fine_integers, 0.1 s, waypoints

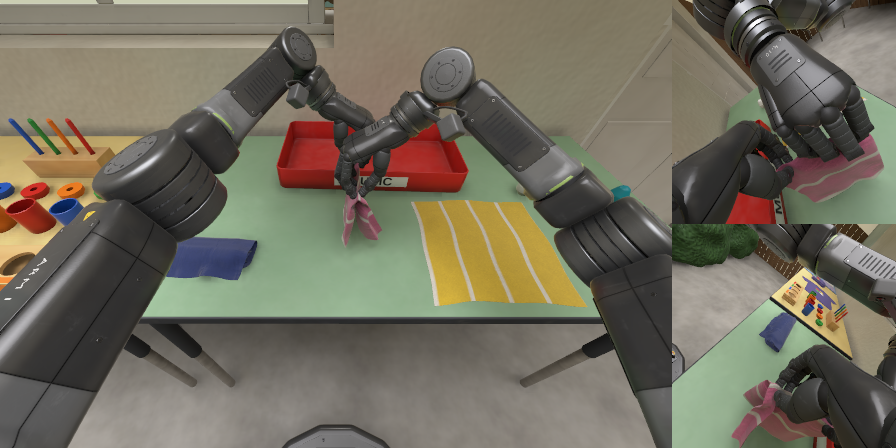R 532 -43 178, -6 7 -100, -1 100 7, 0, tips 16 42 122, 21 57 125, 4 57 124, -13 54 122, -28 56 109. L 630 -42 176, -6 -8 -100, -1 100 -8, 1, tips 16 -42 122, 21 -58 125, 4 -57 124, -13 -54 121, -27 -56 109. Base. Head 0 40. Camera 142 0 512, 68 0 -74, 0 -100 0
53181,-4311,17756,164,-30834,-1135,25,1602,4204,12213,2096,5726,12455,381,5732,12402,-1256,5401,12188,-2801,5600,10942,62951,-4174,17624,45,-30838,1239,55,1566,-4206,12207,2093,-5805,12465,385,-5717,12405,-1277,-5370,12135,-2744,-5576,10910,0,0,0,8,6978

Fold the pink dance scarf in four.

53264,-4286,17742,22,-30902,-1121,0,1601,4847,11985,2070,5203,12262,393,5541,12322,-1255,5376,12180,-2793,5596,10943,63069,-4243,17688,81,-30886,961,0,1592,-4876,11994,2072,-5269,12279,397,-5542,12323,-1279,-5455,12138,-2738,-5572,10911,-5,38,4,132,6978
